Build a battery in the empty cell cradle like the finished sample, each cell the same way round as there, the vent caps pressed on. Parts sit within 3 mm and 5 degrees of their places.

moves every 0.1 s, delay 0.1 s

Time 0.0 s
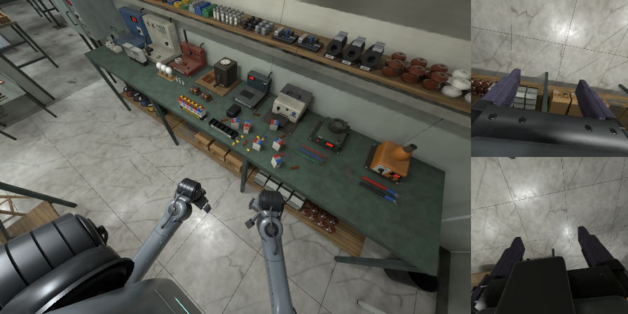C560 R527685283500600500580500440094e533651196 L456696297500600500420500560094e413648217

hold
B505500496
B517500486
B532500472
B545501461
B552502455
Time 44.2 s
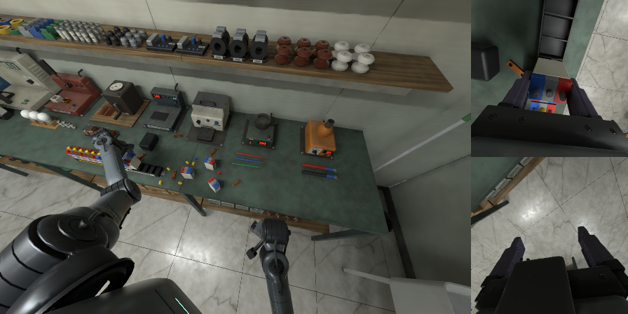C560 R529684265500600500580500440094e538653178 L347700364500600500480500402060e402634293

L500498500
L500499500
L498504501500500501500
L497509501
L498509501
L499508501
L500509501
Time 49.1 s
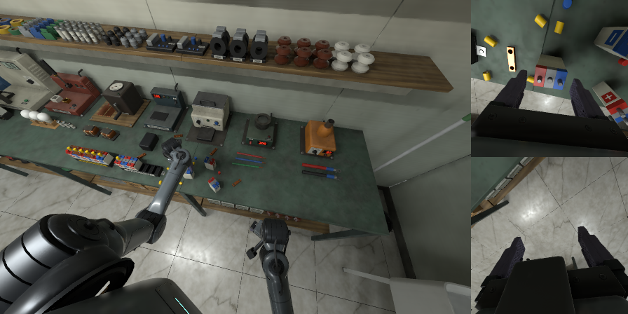C560 R529684265500600500580500440094e538653178 L428704352500600500599500490074e425651270

L500519499
L500514499500500500460
L500506500500500500460
L500501501501500501460
hold
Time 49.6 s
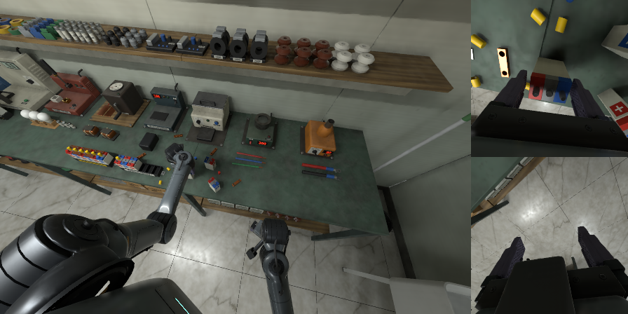C560 R529684265500600500580500440094e538653178 L428712352500600499599500490074e434651270

L501500499500500500460
L500500499500500499490
L498493500500501500490
L496481501499503500490
L485474504500511500500
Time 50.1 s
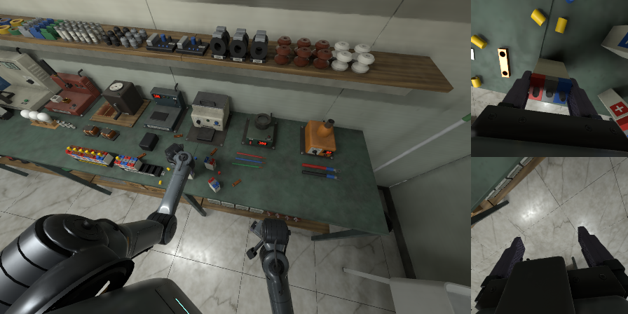C560 R530684265500600500580500440094e538653178 L428712352500600500599500489060e433651269

L467476506500524500500
L455481507500534500500
L449485508500538500500
L449489508500539500500
L448491508500540500500
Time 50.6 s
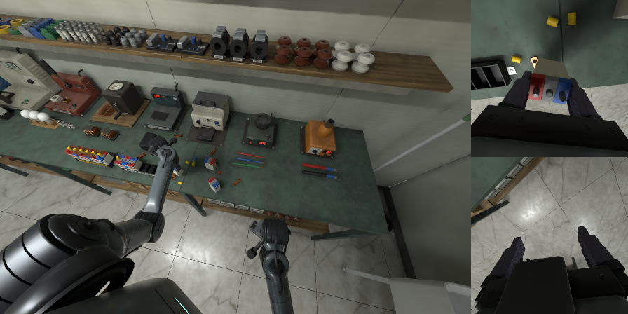C560 R529684265500600500580500440094e538653178 L409701354500600500583500444060e422650270

L448493508501540500500
L448494508501539500500
L449496507500539500500
L449496508500538501500
L452498508500533500500
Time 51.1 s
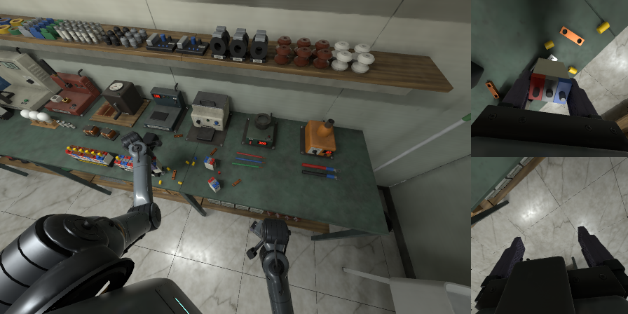C560 R529684265500600500580500440094e538653178 L384698358500600500529500404060e418647277

L457499508500525500500
L464501507500516500500
L471503506501507501500
L481502503
L492500501500500500500
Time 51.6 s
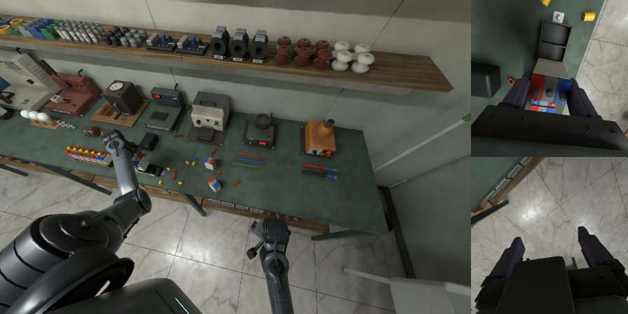C560 R529684265500600500580500440094e538653178 L359699362500600500481500402060e409641287

hold
hold
hold
L499505501
L498510501
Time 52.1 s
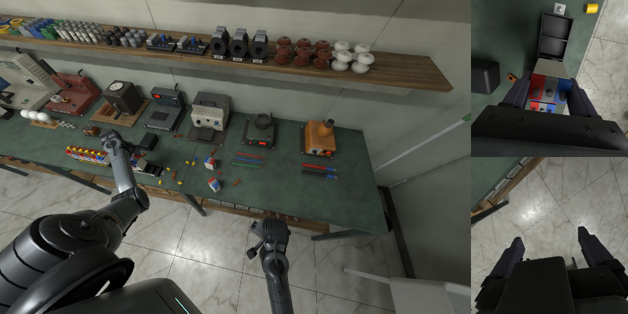C560 R529684265500600500580500440094e538653178 L357700362500600500481500402060e408640288

L499509500501500500500
L499507500
L500509501
L500511501
L500514500
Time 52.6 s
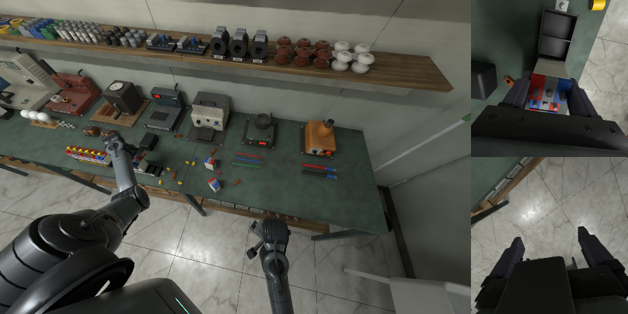C560 R529684265500600500580500440094e538653178 L356706362500600501481501402060e408640288

L499514500
L499508501
hold
L500500500
hold
L500501500500500500510
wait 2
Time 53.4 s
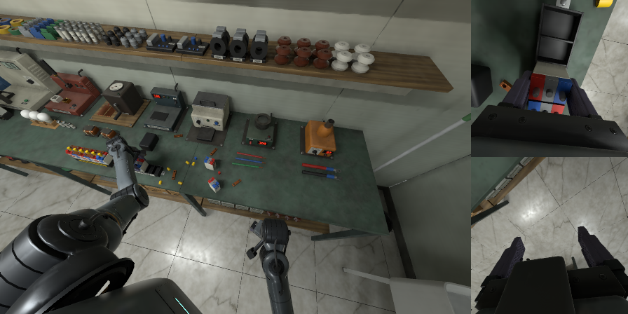C560 R529684265500600500580500440094e538653178 L356711362500600501481501402060e408639290

hold
hold
hold
L500498500
L500488500
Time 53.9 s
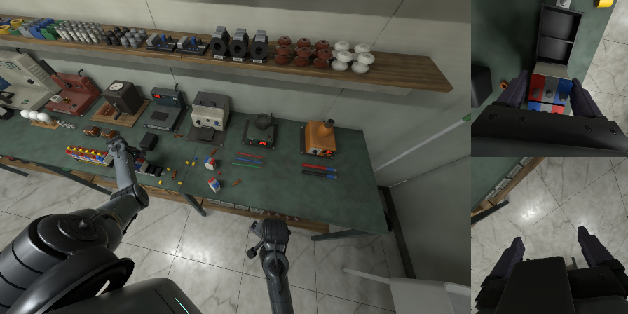C560 R529684265500600500580500440094e538653178 L356711362500600501481501402070e408639290

L501477500
L501467500500499500500
L506463500500497500504
L522472502500492500500
L538485502499486499500
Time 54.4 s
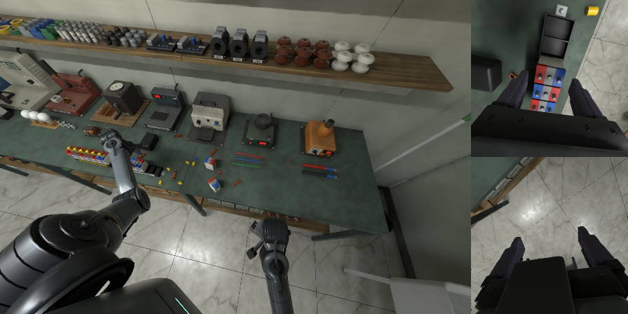C560 R529684265500600500580500440094e538653178 L359696363500600501484501401070e409641287

L548495502499482499500
L550499503500480500500
L551501503500480500500
L551501503499480499500
L551500503499480499500
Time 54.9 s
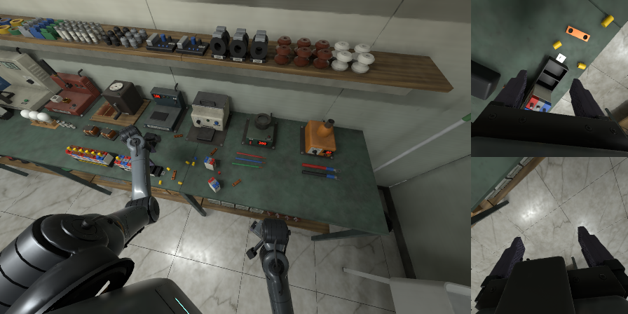C560 R529684265500600500580500440094e538653178 L385694364500600501520501402074e417646282

L550500503500480500500
L550501503500480500500
L551501503500481500500e512503498
L551500504500481500500
L551501503500480499500
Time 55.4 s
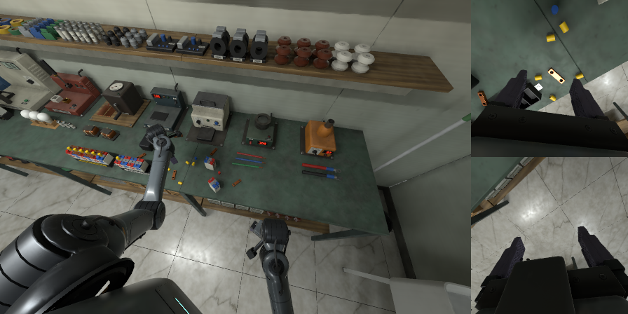C560 R529684265500600500580500440094e538653178 L413694366499600500555501416074e423647279

L550501503500480499500
L550501503500480500500
L550501503500480500500
L551500504500480499500
L550502503500481499500
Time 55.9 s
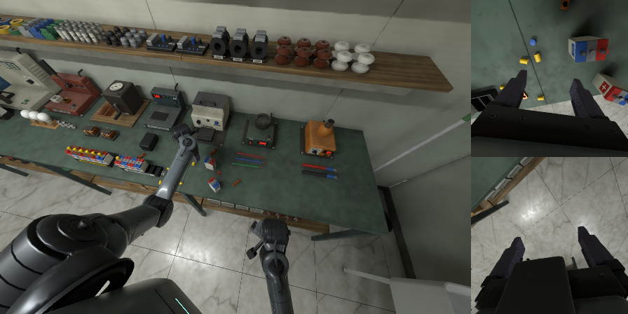C560 R529684265500600500580500440094e538653178 L441694368500600500583501444074e429647283

L546504503500482500500
L534508502500487500500
L522511501500492500500
L511508500500496500500
hold
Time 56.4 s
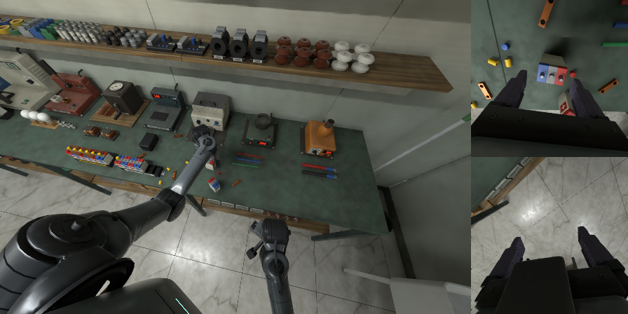C560 R529684265500600500580500440094e538653178 L460698369500600500594500466074e440644288

hold
hold
hold
hold
L500509497
L499518495500501500500
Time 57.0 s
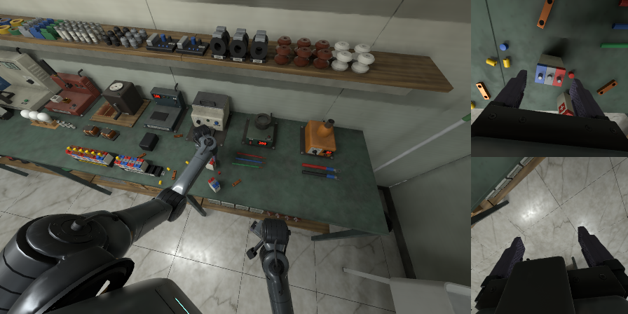C560 R529684265500600500580500440094e538653178 L460699369500600500594500466074e441644288

L499522496
L500522499
L501521500
L500519500500500500460
L500511500500500500460
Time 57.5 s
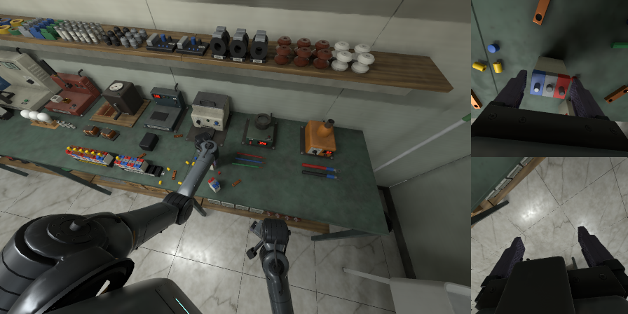C560 R529684265500600500580500440094e538653178 L460711368500600500594500466074e448644285

L500503501500500500460
L500500500
L500500499500500500460
L500500500500500500460
L499498500500500500490
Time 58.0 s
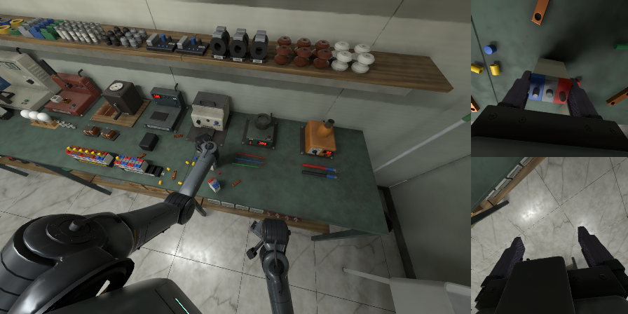C560 R529684265500600500580500440094e538653178 L460713368500600500594500466060e450644285

L497488500500501500490
L493477500500503500490
L477476500501511500500
L461480497500519500500
L451487495500523500500
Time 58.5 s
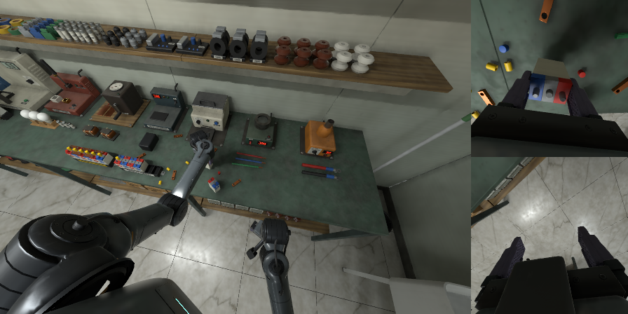C560 R530684265500600500580500440094e538653178 L453705367500600500589500455060e443646284

L448492496500524500500
L448495495500525500500
L448495495500525500500
L448495495500524500500
L448494495500524500500
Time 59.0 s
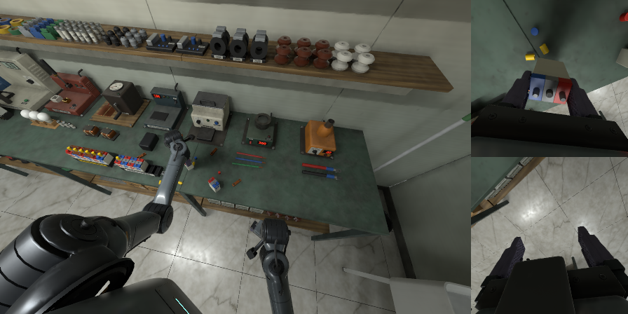C560 R529684265500600500580500440094e538653178 L425701364500600500559500419060e430649277

L448494495500525500500
L448495495500525500500
L449495495500525500500
L449495495500524501500
L449495496500523501500
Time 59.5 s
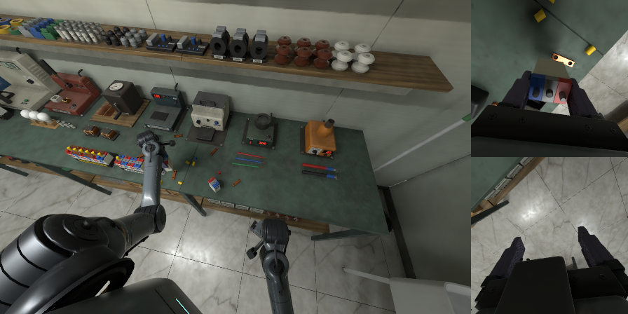C560 R529684265500600500580500440094e538653178 L396699361500600500514500401060e424649275

L451496496500522500500
L456497499500518500500
L461499501500513500500
L468501503501507500500
L476503503
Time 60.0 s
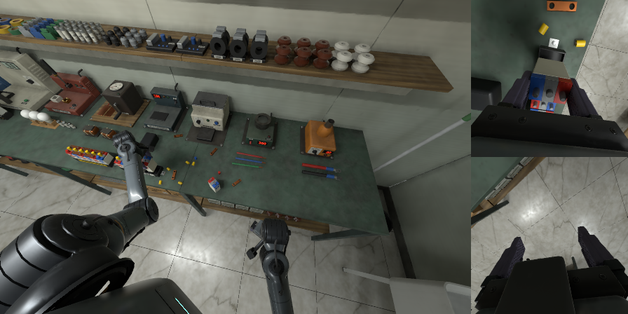C560 R529684265500600500580500440094e538653178 L372699359500600500481500402060e416646280

L488502502
L496499502
hold
hold
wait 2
L499505500
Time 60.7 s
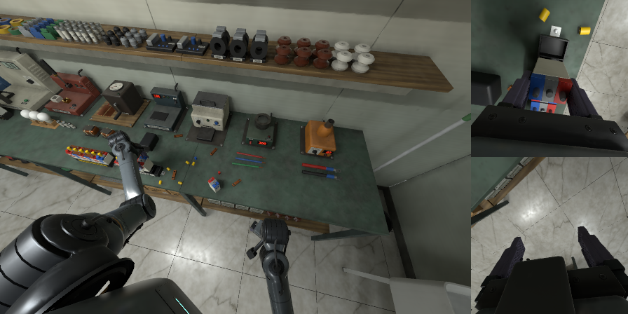C560 R529684265500600500580500440094e538653178 L367700360500600500481500402060e414644283

L497510500
L498510500500500501500
L499508501
L499509501
L499511500
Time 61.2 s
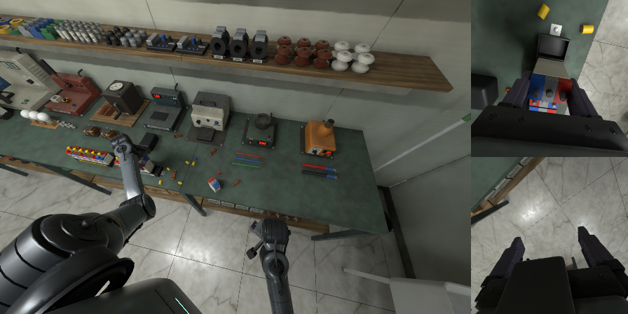C560 R529684265500600500580500440094e538653178 L367704360499600500481500402060e414644283

L500514500
L500515500
L499509500
hold
hold
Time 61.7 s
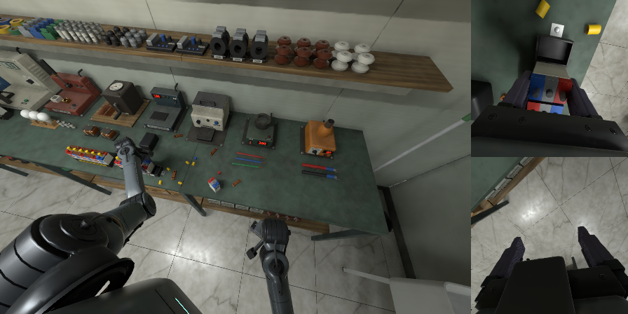C560 R529684265500600500580500440094e538653178 L366711360499600500481500402060e414644284

L500500500500500500500
L500502500500500500510
hold
hold
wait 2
L500500500
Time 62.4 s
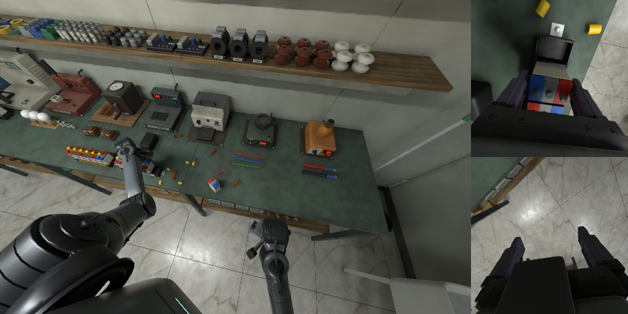C560 R529684265500600500580500440094e538653178 L366712360500600500480500402070e414644284

L500497500
L500488500
L500476499
L501466499
L506464499500499500504
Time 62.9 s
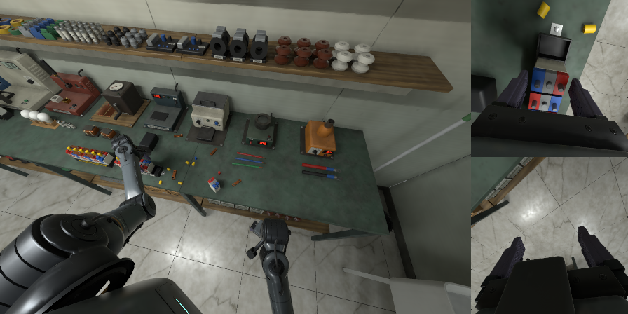C560 R529684265500600500580500440094e538653178 L366704360499600500481500402070e414644283

L522473495500494500500
L538484490499489500500
L548494487499487499500
L550499487500487499500e519511476
L550501486500487500500
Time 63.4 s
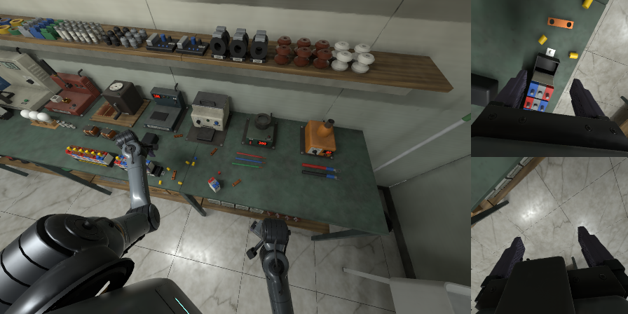C560 R529684265500600500580500440094e538653178 L381693357499600500494500400074e418648275

L551502486499487500500
L550502487500486499500
L550501487500486499500
L550501487500487499500
L550500487500487500500
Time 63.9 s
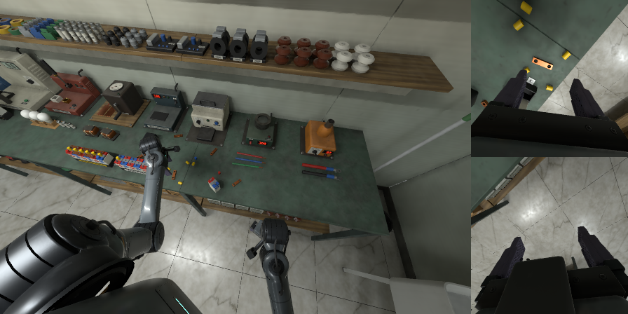C560 R529684265500600500580500440094e538653178 L412694349499600500522500403074e424652262

L550500487499487500500
L550501487499487499500
L550501487500487499500
L550501487500487500500
L549500487500486500500
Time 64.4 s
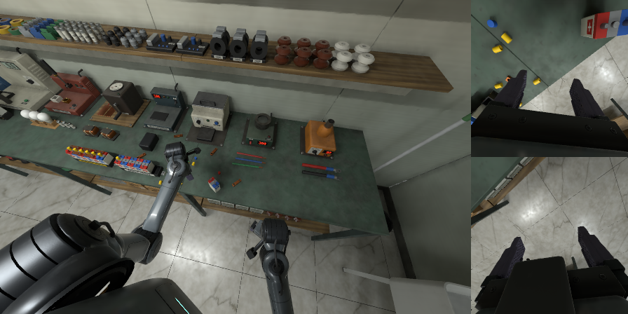C560 R529684265500600500580500440094e538653178 L439694341499600500546500411074e423653256

L549500488500486499500
L549502487500487499500
L546504488500488499500
L534508491500491500500
L522511494500494500500
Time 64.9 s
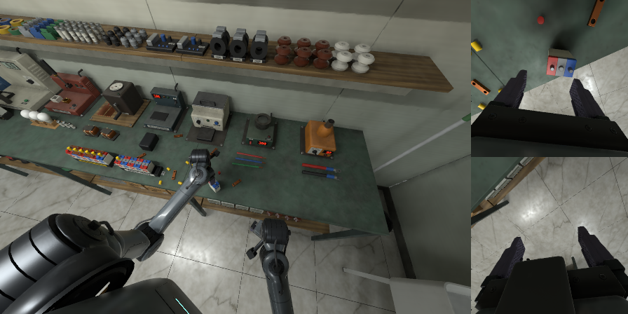C560 R529684265500600500580500440094e538653178 L465696335500600500566500425074e423652259

L511508498
hold
hold
hold
L499510498
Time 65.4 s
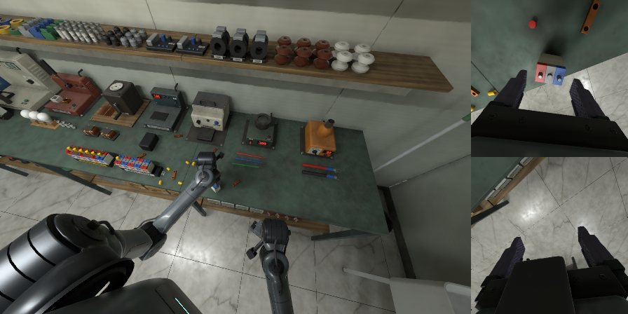C560 R529684265500600500580500440094e538653178 L470698334500600500569500428074e425652260

L498520497
L499523497500499500500
L500521499
L500519501
L500517500
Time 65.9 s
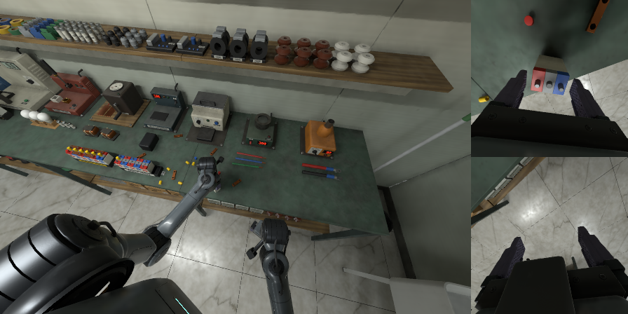C560 R529684265500600500580500440094e538653178 L469709333500600500570500428074e430653256

L500510500
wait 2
L500500500500500500460
L500500499500500500460
L500500500500500500460
L500500500
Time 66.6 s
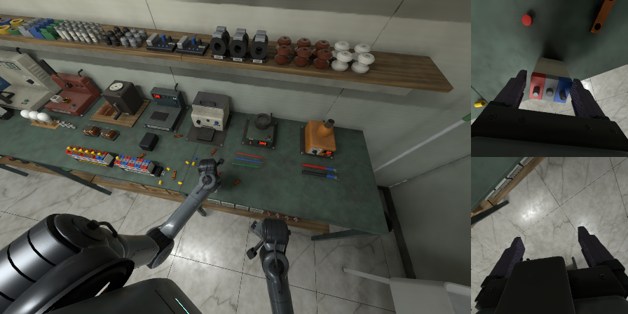C560 R529684265500600500580500440094e538653178 L469712333500600500570500428074e433653254

hold
L500500500500500500460
L500501499499500500490
L500502499500500500490
L500500499500500500490
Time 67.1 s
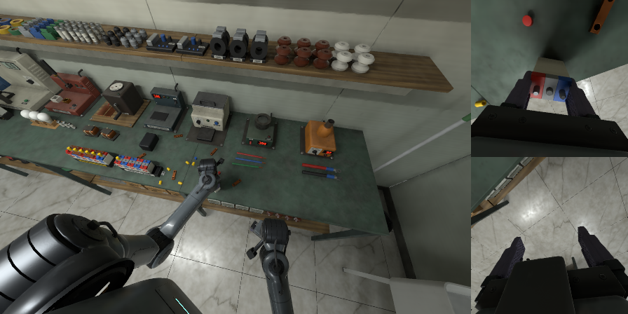C560 R529684265500600500580500440094e538653178 L469712333500600500570500428055e433653254

L498490500500501500490
L493479502500503500500
L477476508500507500500
L461481512500512500500e490499495
L452487514500516500500
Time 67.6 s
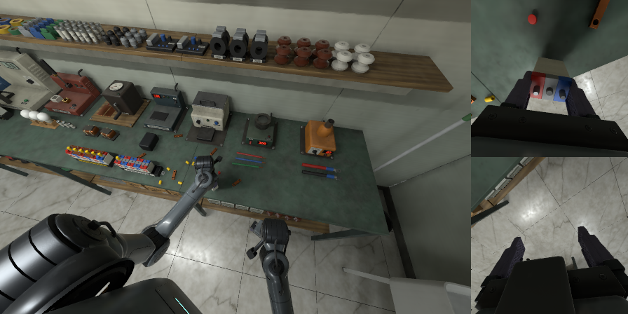C560 R530684265500600500580500440094e538653178 L464705334500600500566500425055e428653255

L450493515500517500500
L450495515500517500500
L450495515500517500500
L449495515500517500500
L449495515501517500500
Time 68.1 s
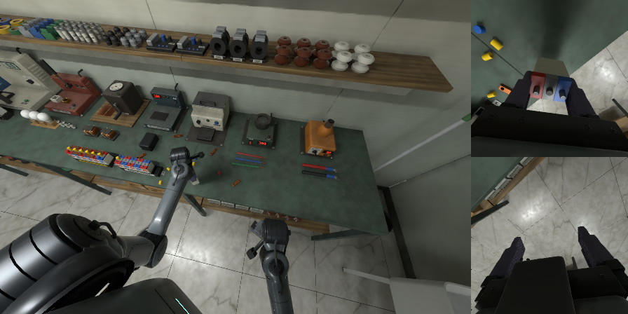C560 R529684265500600500580500440094e538653178 L437701342500600499538499408055e428653254

L449494516501517500500
L450495515500516501500
L450494515500516501500
L449494515500517500500
L450495515500516500500
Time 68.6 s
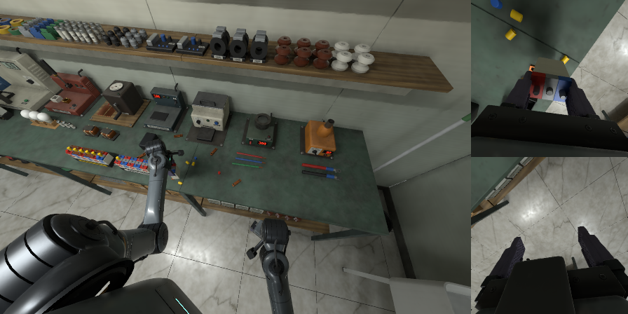C560 R529684265500600500580500440094e538653178 L409699350500600500507500400055e427652262

L452495515501515500500
L456497513501512501500
L461500510500509501500
L469502507
L476502505500501500500
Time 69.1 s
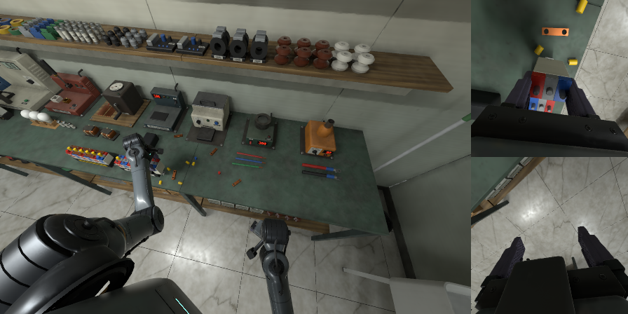C560 R529684265500600500580500440094e538653178 L384699356500600500481500402055e421649274

L487501503
hold
hold
L500499500
L499500501
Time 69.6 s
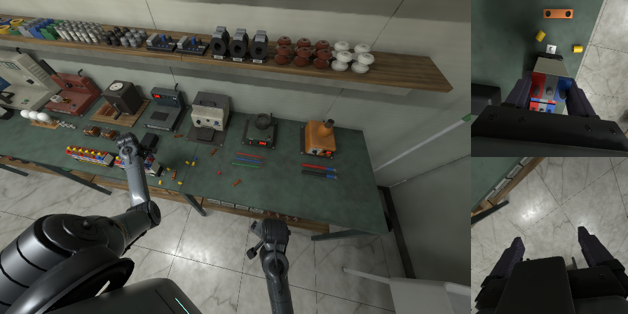C560 R529684265500600500580500440094e538653178 L377700358500600500480500402055e419647277

L498504501
L497508501
L498508501
L499507501
L499508501
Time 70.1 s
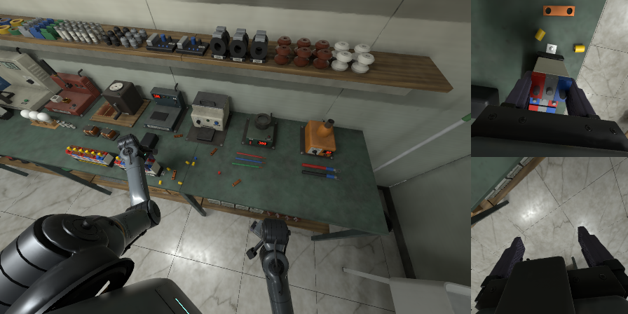C560 R529684265500600500580500440094e538653178 L377703358500600500481500402055e418647278

L500511500
L500514500
L499514500
L499508500
hold
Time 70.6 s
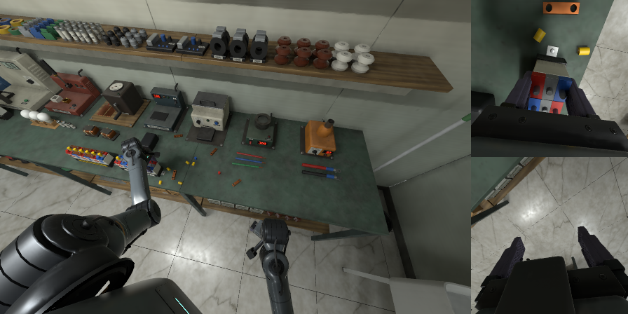C560 R530684265500600500580500440094e538653178 L376710358500600500481500402055e419647279

hold
L500502500500500500514
hold
hold
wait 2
L500500500
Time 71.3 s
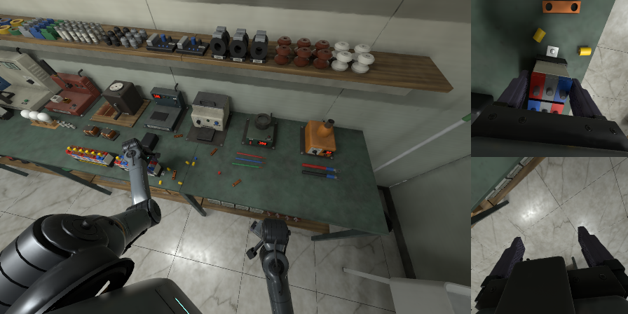C560 R529684265500600500580500440094e538653178 L376711358500600500480500402069e419647279

L500493500
L500482500
L501472500501501501500
L503464500501502502500
L512470502503508507462
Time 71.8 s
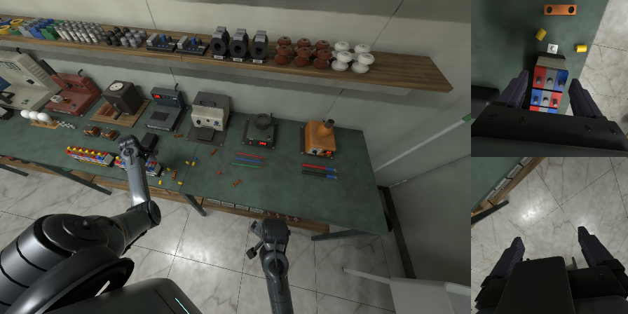C560 R529684265500600500580500440094e538653178 L377702358499600501479501402069e419647278

L526485507508519515500
L536503507510525520500
L537515507509524521500
L528527505506519516500
L515540503503510508500e481496491
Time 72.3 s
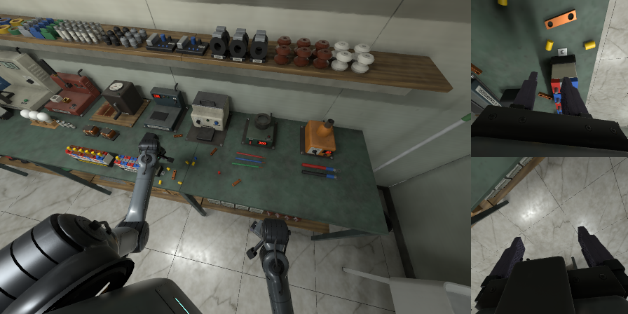C560 R529684265500600500580500440094e538653178 L392700362472594519446501416034e412650262

L506542501502504503500
L501535500
L500523499
hold
L500502500
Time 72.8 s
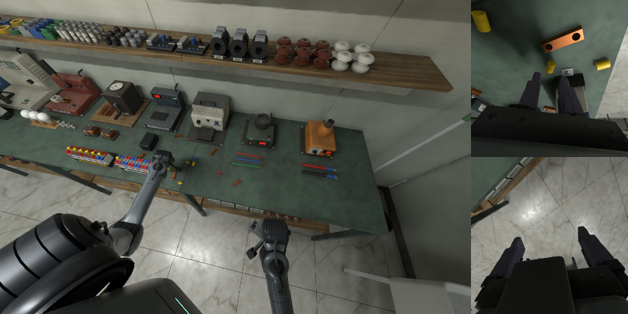C560 R529684265500600500580500440094e538653178 L394716362468592523441500419031e407648261

hold
hold
L500509501
L500518501
L500521500
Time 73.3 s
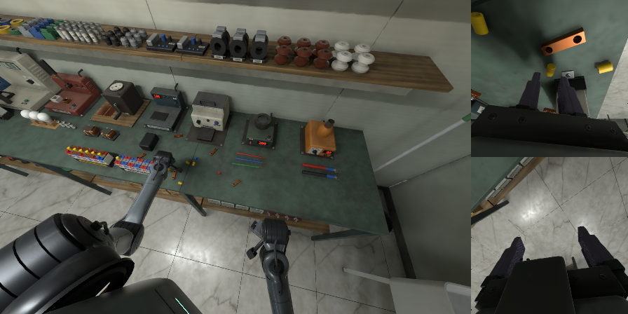C560 R529684265500600500580500440094e538653178 L394719362469592523441500419031e407649261

L499519499
L499514499
L500509500500500500468
hold
L500503500
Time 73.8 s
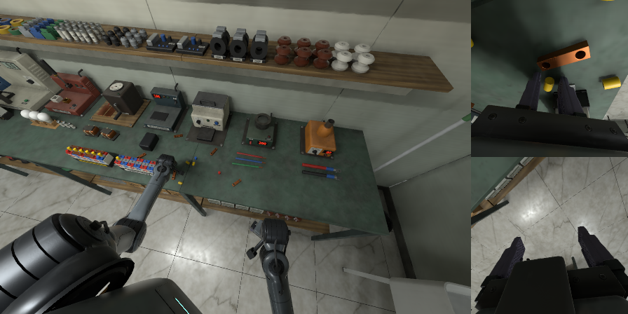C560 R529684265500600500580500440094e538653178 L394727362468592523441500419031e409649263

hold
hold
hold
L500501499
L500491499
L499477500500501500500
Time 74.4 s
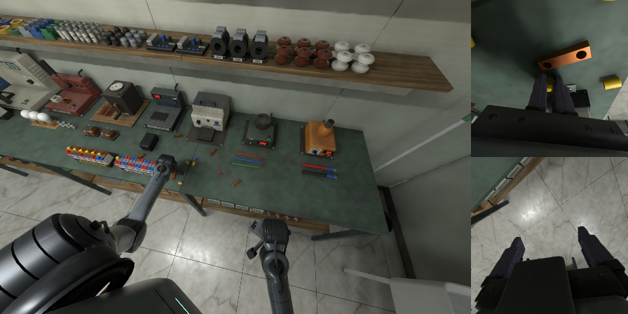C560 R529684265500600500580500440094e538653178 L394727362469592523441500419015e409649263

L497463501500505500500
L495456501499509501500
L492452501498515502500
L489452502498521504500
L485462502498529506500
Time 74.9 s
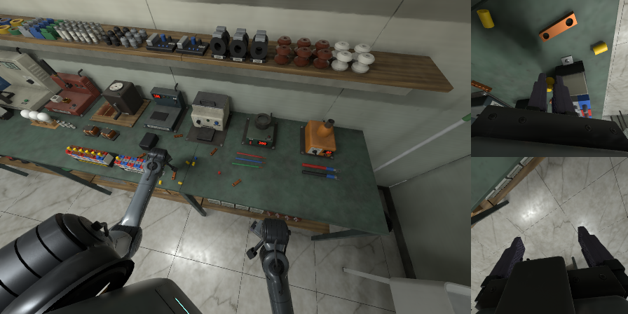C560 R529684265500600500580500440094e538653178 L392707362471592526430498429015e407649258

L483475502498535507500
L481486502498537508500e500500496
L481493503499538510500
L480496503500538512500
L481499502501537512500
